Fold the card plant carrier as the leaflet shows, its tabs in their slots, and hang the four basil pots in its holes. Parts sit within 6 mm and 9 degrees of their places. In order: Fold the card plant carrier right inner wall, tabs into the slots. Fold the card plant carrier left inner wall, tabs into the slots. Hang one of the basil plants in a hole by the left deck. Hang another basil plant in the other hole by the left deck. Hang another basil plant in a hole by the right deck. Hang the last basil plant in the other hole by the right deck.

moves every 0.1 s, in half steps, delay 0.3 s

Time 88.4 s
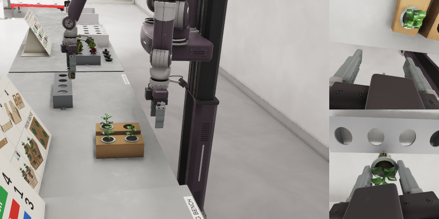C523 R386637683500600501455499589054e422521687 L497635538500600500480500598087e500510554

R561500406
R561500406
R562502405
R561502406
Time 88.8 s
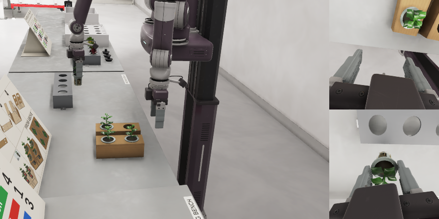C523 R399638661500600501455499589054e427518673 L497635538500600500480500598087e500510554

R562502405
R562502405
R561500406
R560500404
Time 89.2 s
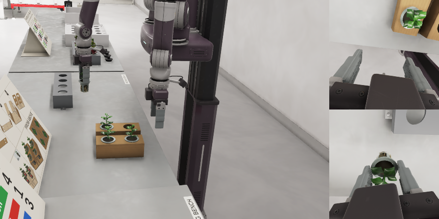C523 R410638643500600501455499589054e434518659 L497635538500600500480500598087e500510554

R560500404
R561502406
R560502404
R560502404
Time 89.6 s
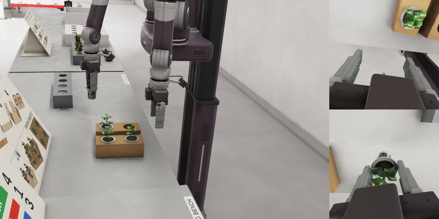C523 R424639621500600501455499589054e444519646 L497635538500600500480500598087e500510554

R561500406498500500500
R561500406
R562502405
R562502404
